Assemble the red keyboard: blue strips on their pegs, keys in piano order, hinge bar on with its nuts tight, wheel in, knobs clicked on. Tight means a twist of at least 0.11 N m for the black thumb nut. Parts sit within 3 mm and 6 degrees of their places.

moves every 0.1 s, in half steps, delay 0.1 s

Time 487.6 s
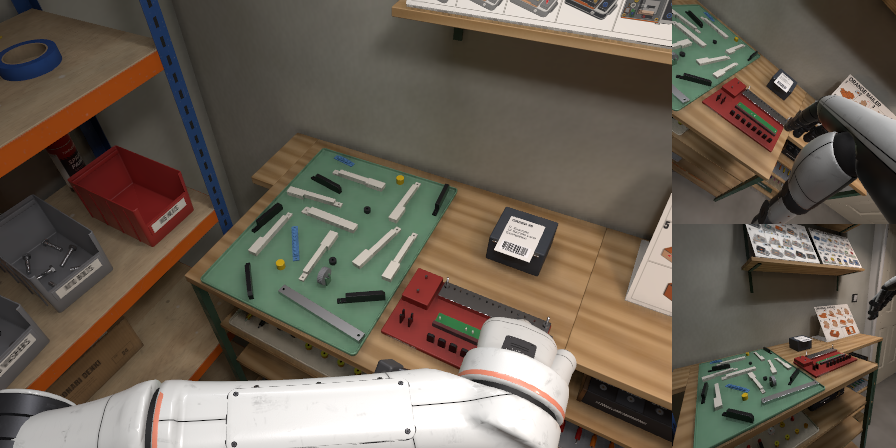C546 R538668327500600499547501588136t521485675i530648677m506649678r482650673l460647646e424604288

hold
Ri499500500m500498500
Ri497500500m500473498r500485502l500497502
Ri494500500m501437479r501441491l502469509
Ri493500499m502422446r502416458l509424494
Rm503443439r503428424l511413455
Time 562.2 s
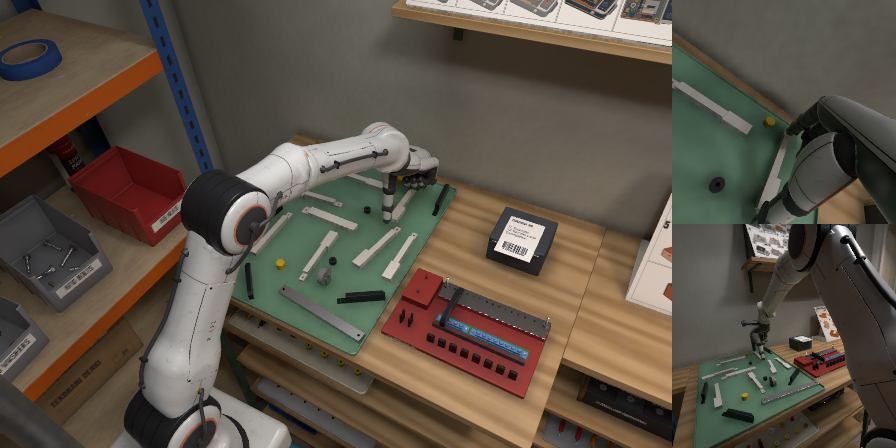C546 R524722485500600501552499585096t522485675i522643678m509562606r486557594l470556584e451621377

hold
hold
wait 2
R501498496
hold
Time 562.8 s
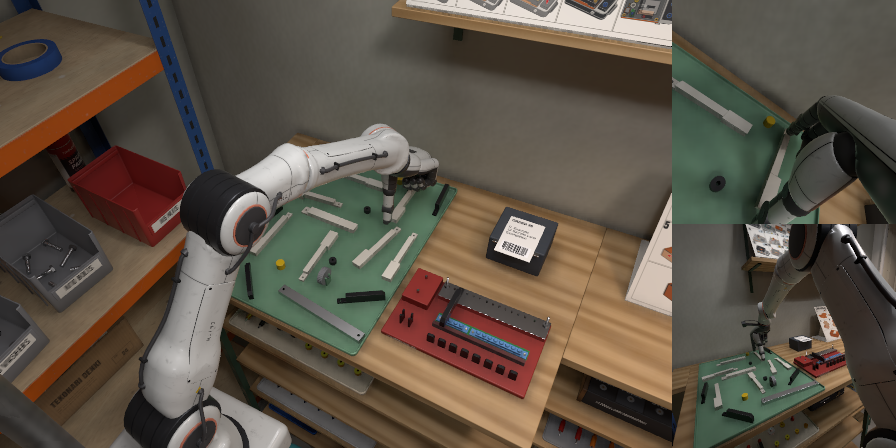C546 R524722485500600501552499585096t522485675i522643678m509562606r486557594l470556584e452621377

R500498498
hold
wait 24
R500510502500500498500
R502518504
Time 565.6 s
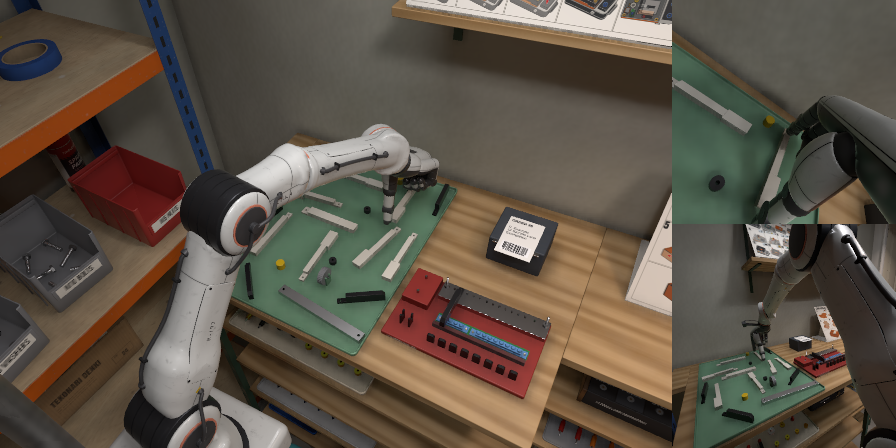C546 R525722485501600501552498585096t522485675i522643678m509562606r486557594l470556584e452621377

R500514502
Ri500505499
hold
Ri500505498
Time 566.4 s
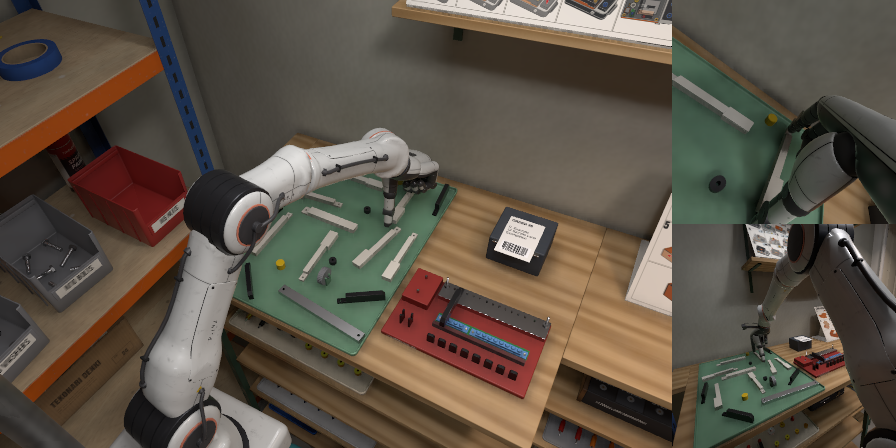C546 R525725486501600501552498585099t522485675i521648676m509562606r486557594l470556584e452622378

Rt500507501i500498501
Rt500509501i500493502
Ri500490502
Rt500505502i500498501m500500499r500500499l500500499
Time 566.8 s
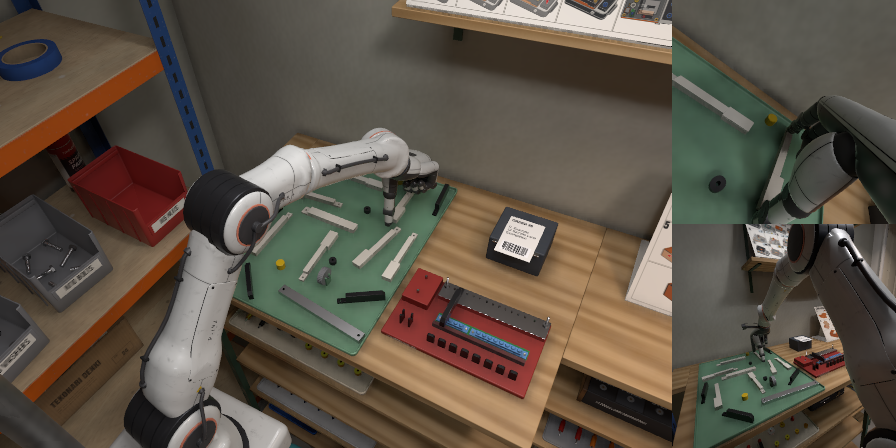C546 R525724486501600501552498585093t522489676i522645677m509562606r486557594l470556584e452622378

R500500498t500511503i500497501m500500496r500500496l500500496
Rt500514503m500499495l501500496
Rt500512502m500500495r500500496l501501496
Rt500508502i500494502m500500495r500500496l501501496
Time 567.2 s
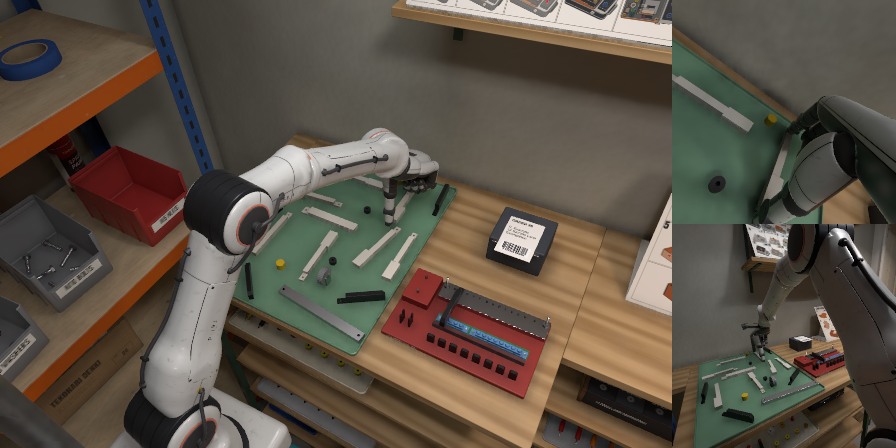C546 R525724486501600501552498585091t522491677i521646677m509561601r486557590l470556581e452622378

Rm500500496r500500496
Rm500500496r500501496l500501497
Rm500500496r500501496l500501497
R500496498i500493502m500500496r500501496l500501497
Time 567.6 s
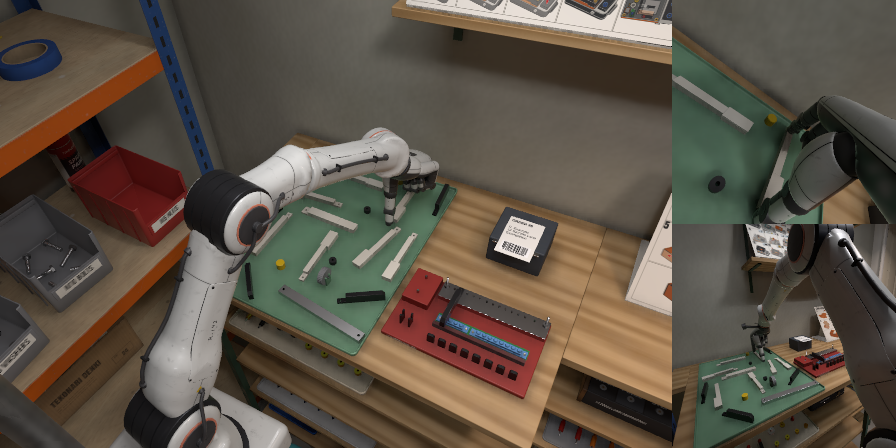C546 R525724486501600501552499585092t522491677i521646677m509561596r486557585l470557577e452622378

R500478498m500500496r499501496l500501497
R499456496m500501496l500501497
R500430484
R502420468m500502498r500502498l500501499
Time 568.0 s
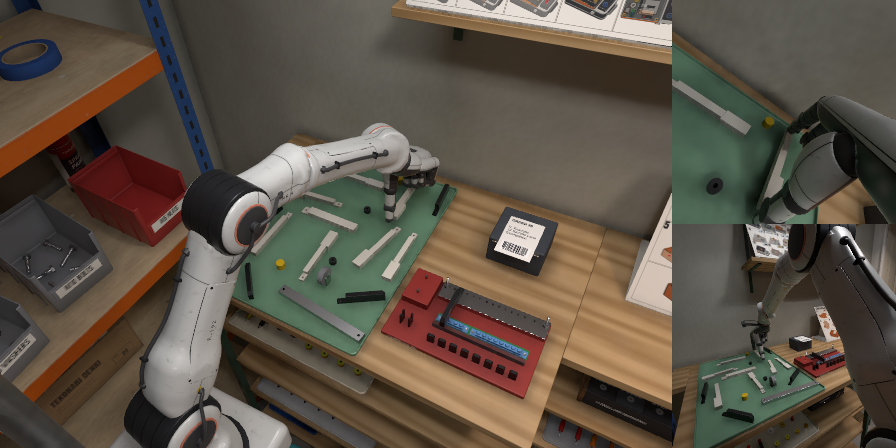C546 R525718485501600501552498585092t522491677i521646677m509562591r486558581l469559573e450619375

R503430441
R506450419
R508468406r499502499
R510484400
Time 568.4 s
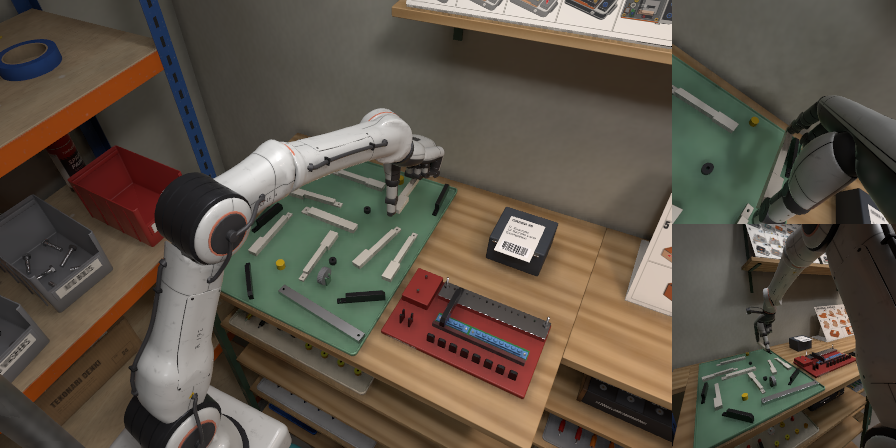C546 R526704469502600502552497585093t522491677i521646677m509564589r486560580l469560572e445612363

R509494396
R509498396
R509500396
R509500396
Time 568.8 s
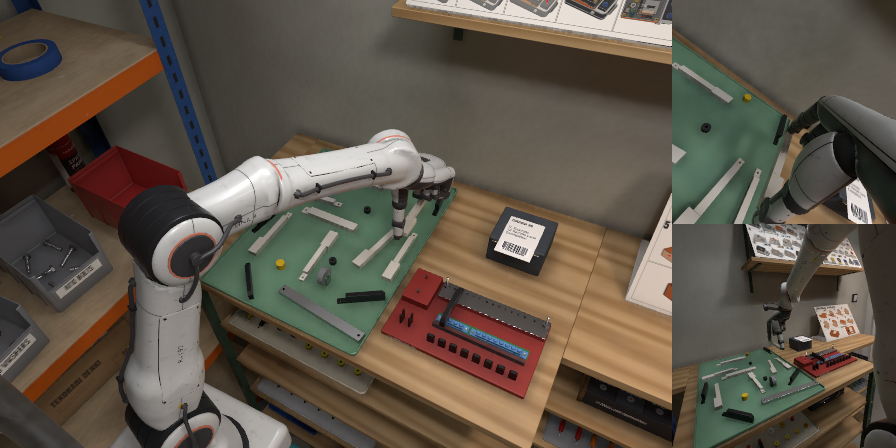C546 R528703450502600502552497585093t522491677i521646677m509564589r485561579l469560572e439607351

R509500396
R509500396498500500500
R507502398
R509502398
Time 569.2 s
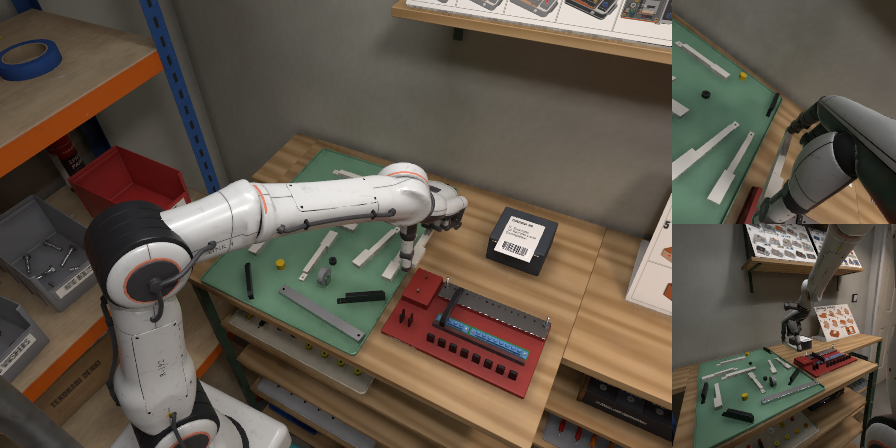C546 R530703427502600503552497585093t522491677i521646677m509564589r485561579l469560572e432605343

R509504396
R510508400
R508516406
R508524416
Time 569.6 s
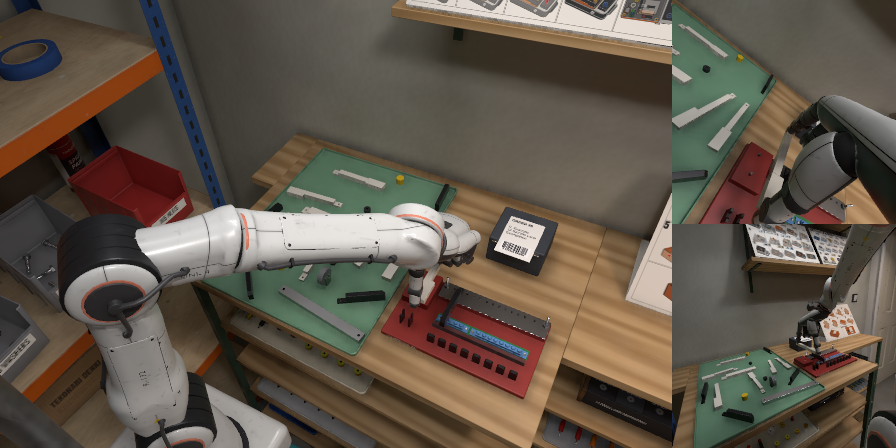C546 R532705403502600503552497585093t522491677i521646677m509564589r485561579l469560572e427604338

R505532445
R503534475
R501522492
hold
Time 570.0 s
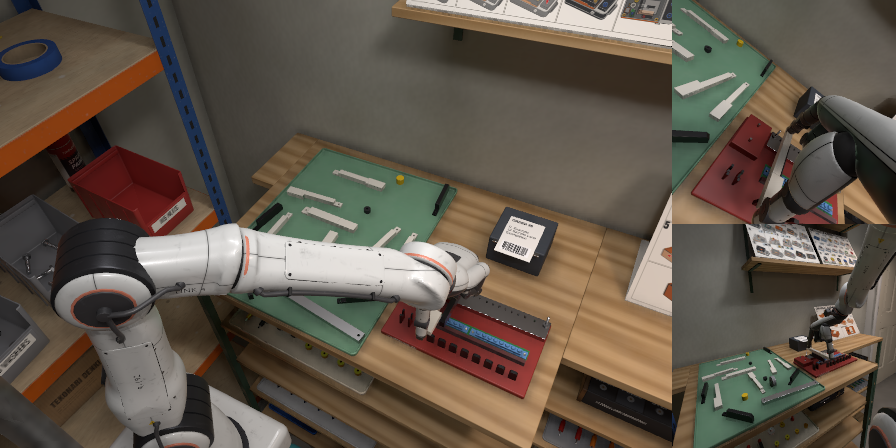C546 R533711395501600502552497585093t522491677i521646677m509564589r485561579l469560572e429604338

hold
hold
hold
hold
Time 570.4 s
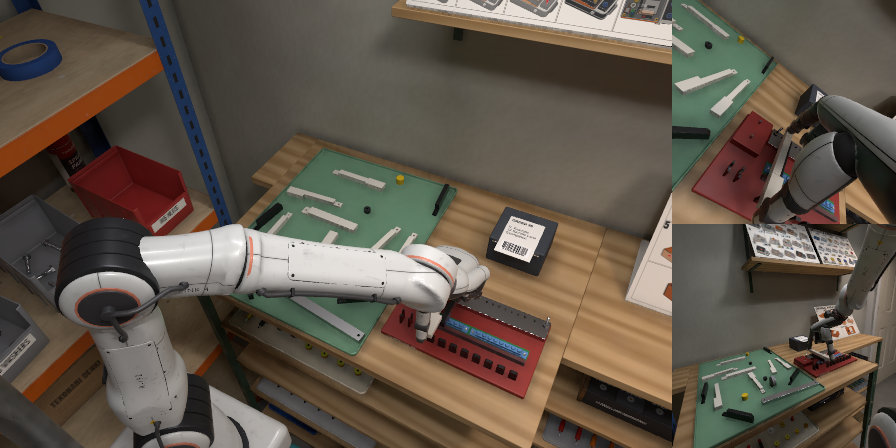C546 R533711395501600502552498585093t522491677i521646677m509564589r485561579l469560572e429604338

R498500500
hold
R498500500
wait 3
R502502500
R504508499500498502500
R504510499
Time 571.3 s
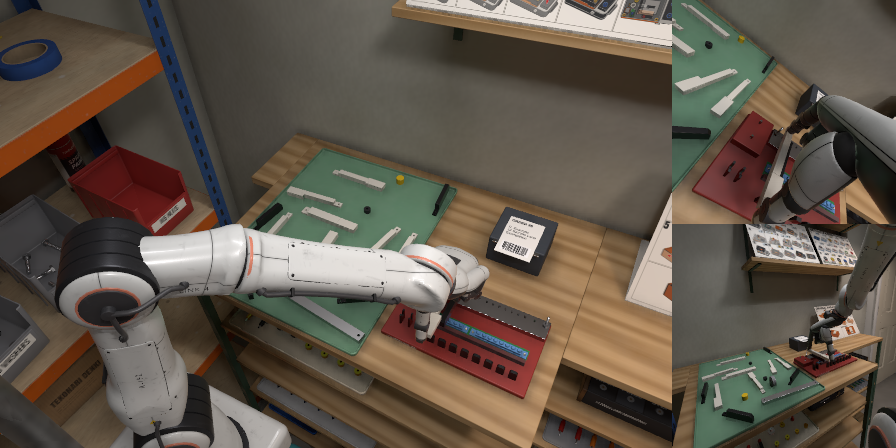C546 R533712395501600502552498585093t522491677i521646677m509564589r485561579l469560572e430604338

R502510500
R500508500
R500510498
R500510498
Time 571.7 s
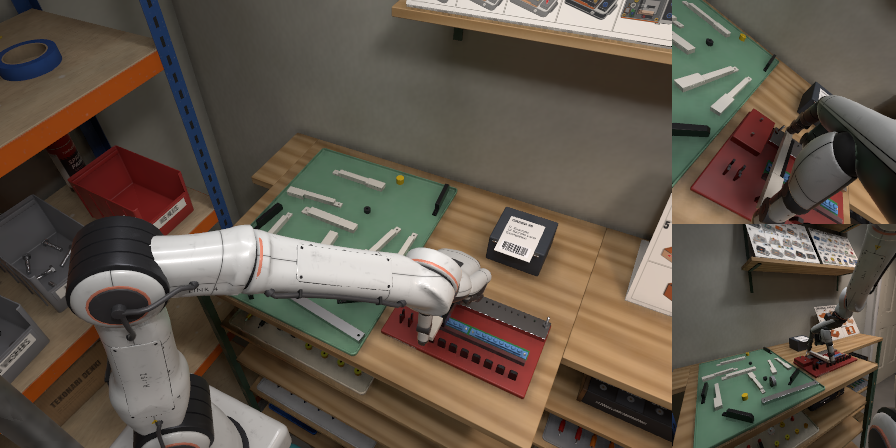C546 R534714395500600502552499586093t522491677i521646677m509564589r485561579l469560572e432605339

R500510498
R500508500
R500506500
R498504500
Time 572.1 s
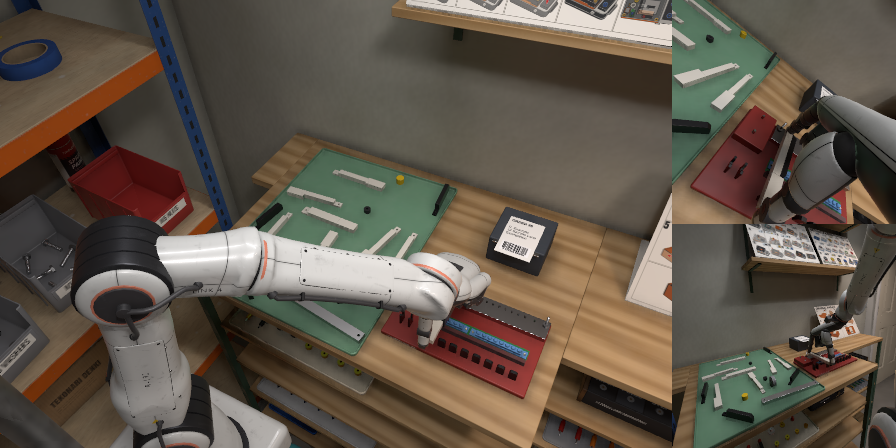C546 R534716395500600502552499586093t522491677i521646677m509564589r485561579l469560572e433605339

R498504500
R498506500
R500508498
R500506498
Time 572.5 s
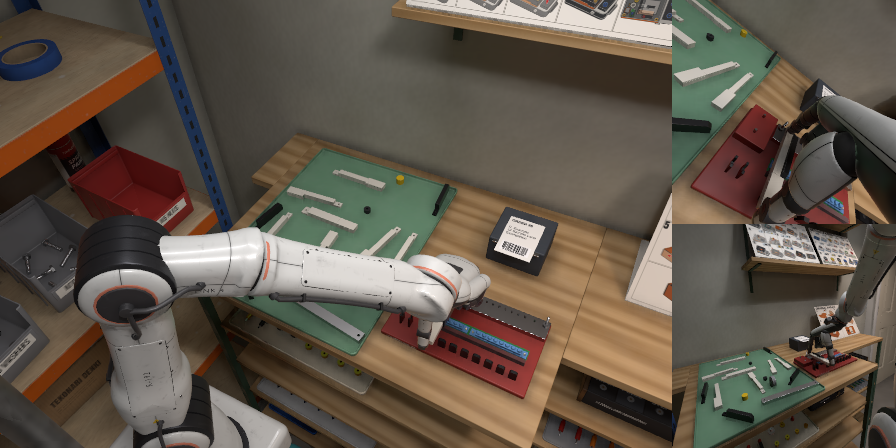C546 R534718395500600502552499586093t522491677i521646677m509564589r485561579l469560572e434605339

Rt501507501i500492502
hold
hold
Rt500506501i500493502
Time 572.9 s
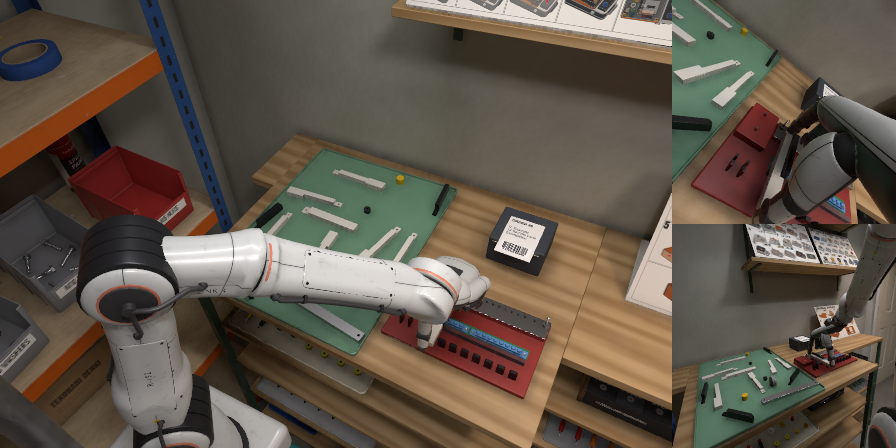C546 R534718395500600502552499586093t522491677i521646677m509564589r485561579l469560572e434605339

Rt500503501i500497501
R498496500t500500501i500501500
Rt500499500
R500496502t500499500i500502500
R502492502t500498499i500502499
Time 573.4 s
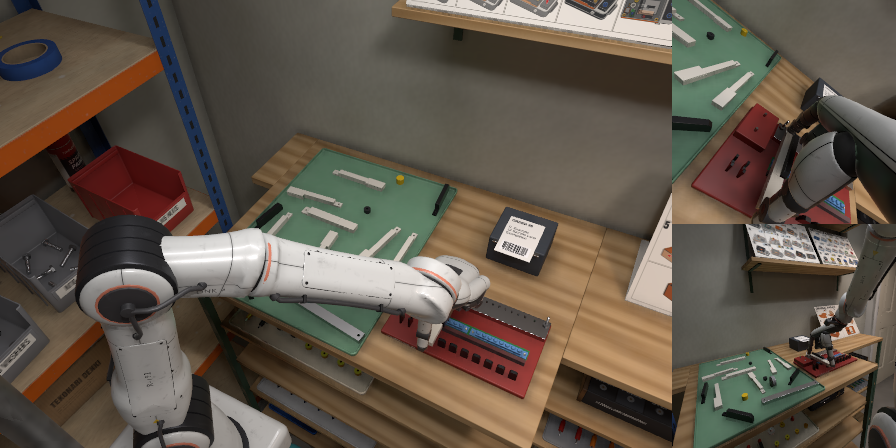C546 R534718395500600502552498586095t522489677i521647677m509564589r485561579l469560572e434605339

R500476500t500497499i500504499
R498458500t499496499i500503499m500498507r500498506l501497504
R498456500i500502499m500497510r500498505l500498504
R498464500m500498511r500497509l500498506
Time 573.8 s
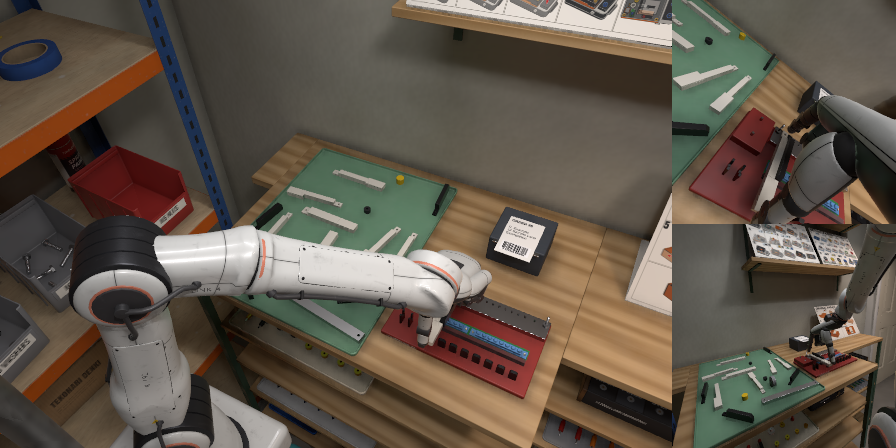C546 R534712396501600502552498586100t522485676i521650676m509562593r485560582l469558574e430604338

R500478498m500500509r500499506l501499503
Rr500500505l502497505
Ri500499501m500501504r500500503l502498504
Rr500500503l501499504
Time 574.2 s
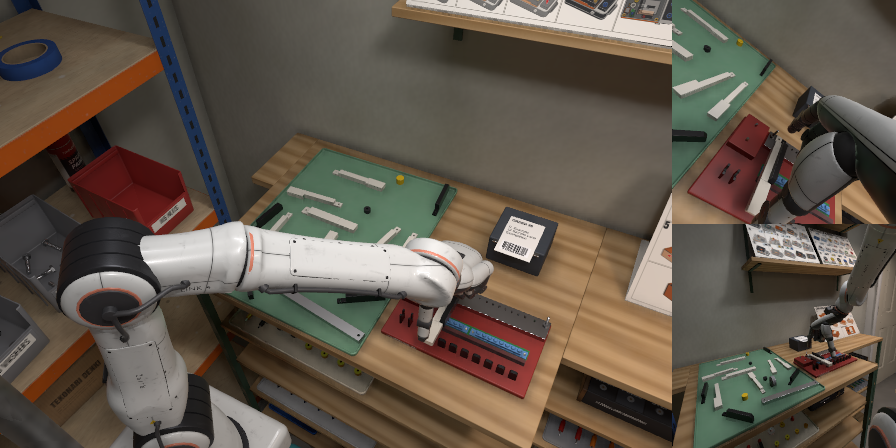C546 R534708395500600502552498586099t521485675i521649676m509561604r486558590l470555580e429604338

Rr500500503
Rr500499502l500500502
Rr500499502l500501502
hold
hold
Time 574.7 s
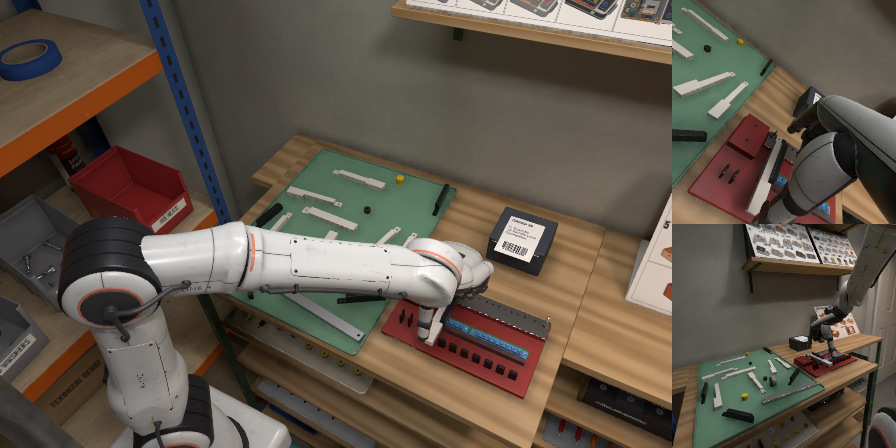C546 R534708395500600502552498586098t521485675i521647676m509562605r486557594l470556585e430604338

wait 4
R498496500t500503501i500497501
R492488503500502500500t500510501i500489501
R485478506500504500500t500515501i500484501
R466478514500514500500t500512500i500486500
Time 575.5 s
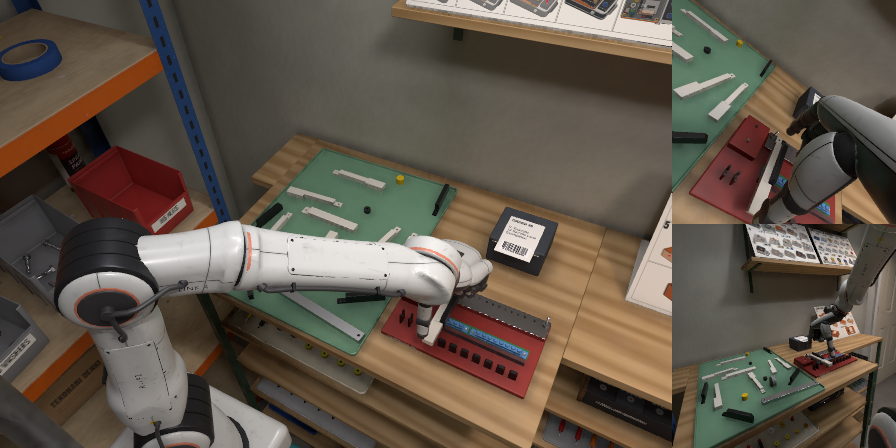C546 R533706396500600502553498585083t521495677i521636678m509562605r486557594l470556585e427604337

R450484520498526500500t500510500i500490500
R448490521498530500500t500505500i500494500
R452494518498532502500t500502500i500498500
R456498518498532502500t500508500i500492500m500500498r500500498l501500499
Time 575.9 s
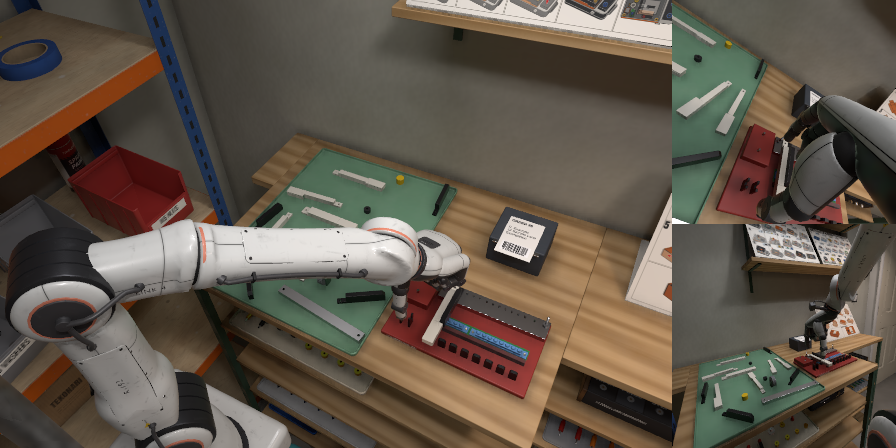C546 R522704400500600501570500571069t521504677i521626678m509562605r486557594l470556585e414604333

R458498519498530502500t500503500i500499500m500499500r500500499l501500500
R458498517498528502500i500501500m500500501
R460498517498528502500t500499500i500504500m500500501r500500501
R458500517498528502500
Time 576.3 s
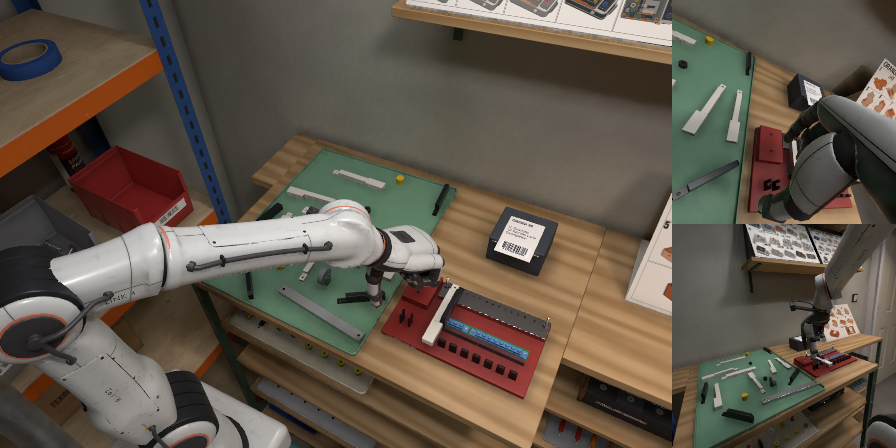C546 R513704404499600500584501553065t521507677i521625678m509562606r486557593l470556585e408605328

R458500517498530502500
R456504518499532504500
R452506520499536504500
R448512523499538504500
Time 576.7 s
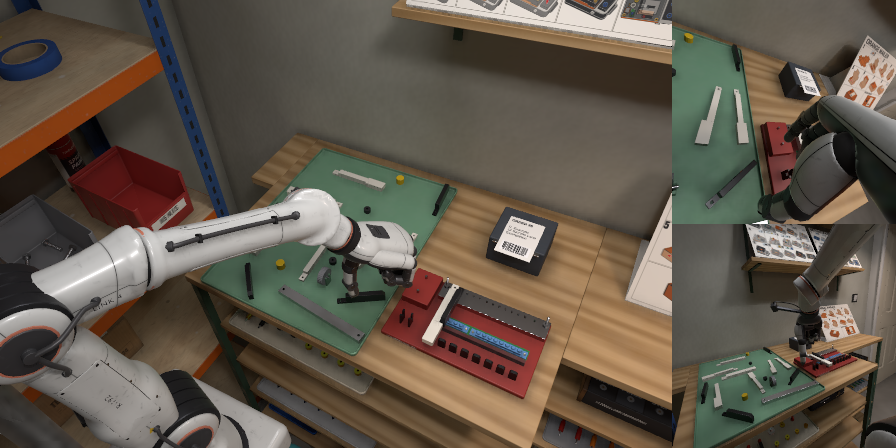C546 R503704408497600500595503531065t522507677i521626678m509562605r486557594l470556585e407605323

R446522523499540504500
R450532522499538504500
R464542515499528504500
R479548509499514504500
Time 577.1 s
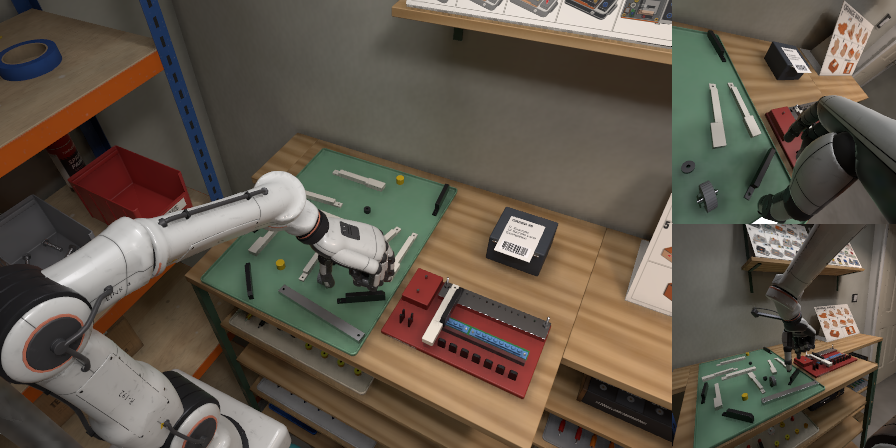C546 R493710413496600500600504504065t522507677i521626678m509562605r486557594l470556585e413604325

R492540503499504504500
R498528500
R500514498
hold
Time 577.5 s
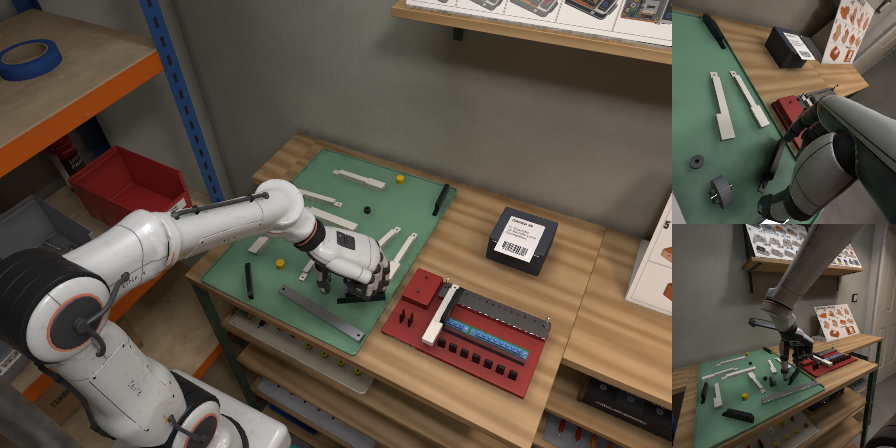C546 R492717413495600500600505502065t522507677i521626678m509562605r486557594l470556585e415604328

hold
hold
R502500500
R508500499
R512502498
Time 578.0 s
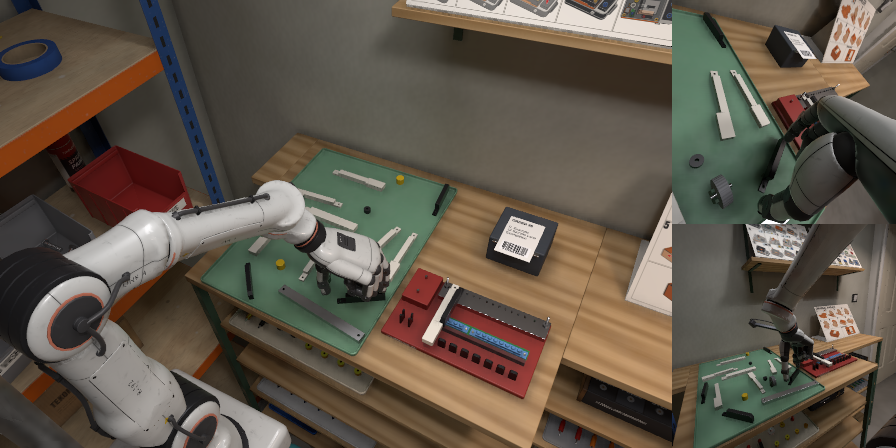C546 R492717413495600500600505502065t522507677i521626678m509562605r486557594l470556585e415604329

R512502498
R510500499
R510500499
R512502498
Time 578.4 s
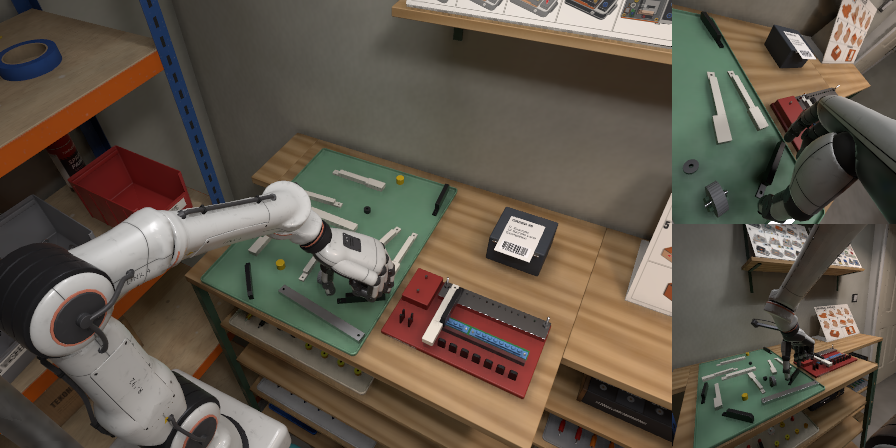C546 R495718413494600500600506502065t522507677i521626678m509562605r486557594l470556585e416604330

R512504498
R510504499
R506504499
R500504500
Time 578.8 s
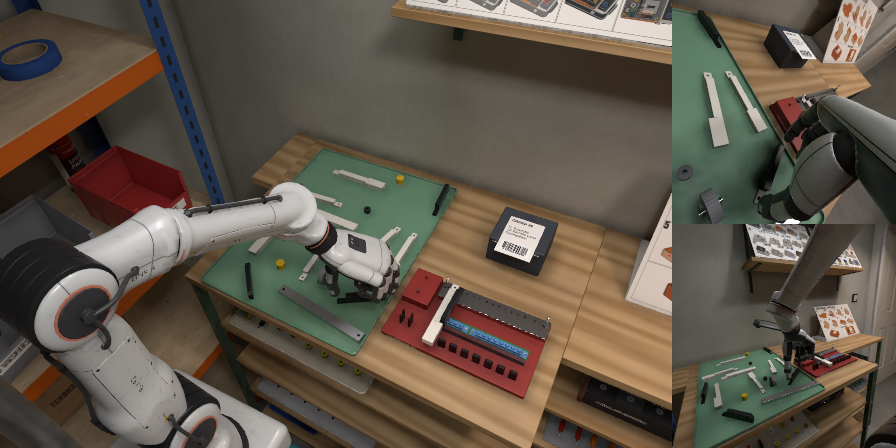C546 R497719413494600500600506502065t522507677i521626678m509562605r486557594l470556585e417604332

R494502499
R490500499
R488498500
R488500498
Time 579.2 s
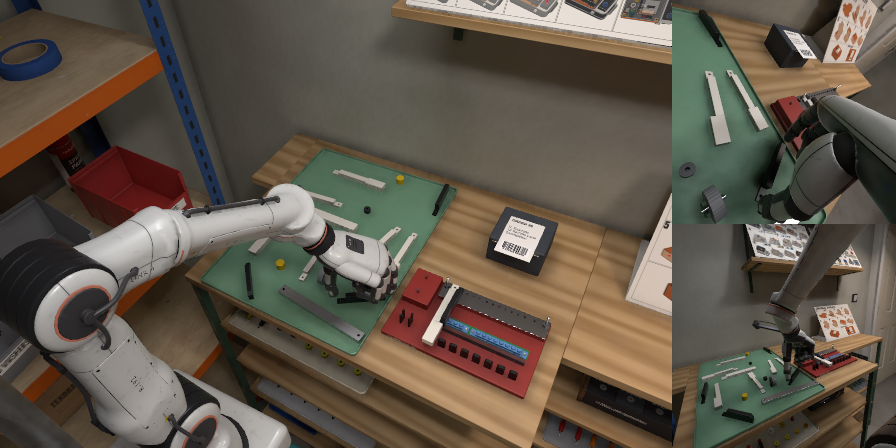C546 R495719413495600500600505502065t522507677i521626678m509562605r486557594l470556585e416604331

R488500498
R490500499
R492502501
R494504499
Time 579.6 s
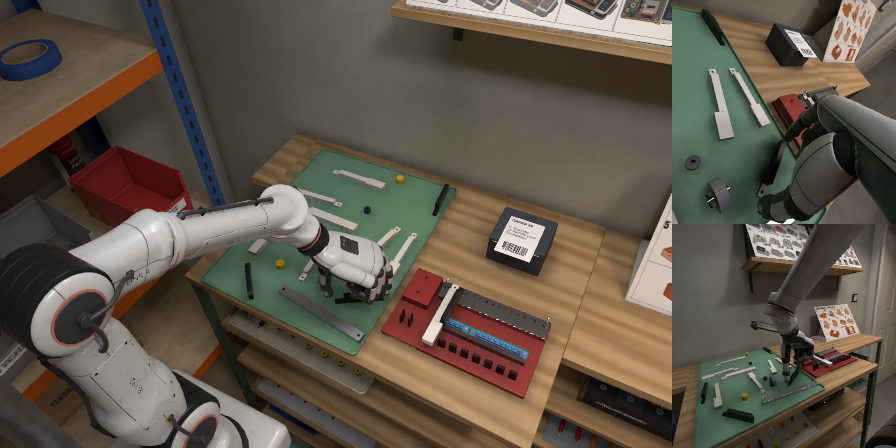C546 R493719413495600500600505502065t522507677i521626678m509562605r486557594l470556585e416604330

R496506499
R498508500
R500510500
R502512498
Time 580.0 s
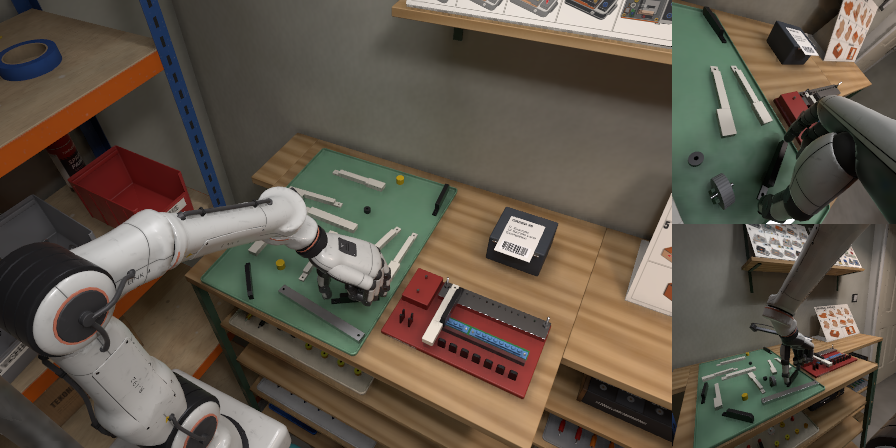C546 R492721413495600500600505502065t522507677i521626678m509562605r486557594l470556585e416604330

hold
hold
hold
Rt500504500i500495500
R500500500t500510500i500489500
